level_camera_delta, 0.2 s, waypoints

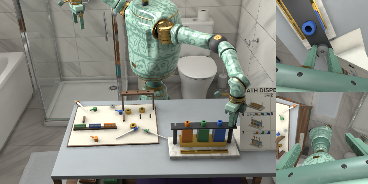R -369 613 1766, 0 100 0, -47 0 88, 110. L 407 887 1141, 0 100 0, 65 0 76, 25. Base. Camera 1032, -2 53 85, 100 3 0

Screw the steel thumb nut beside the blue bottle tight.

R500500500 L494499501500454501515
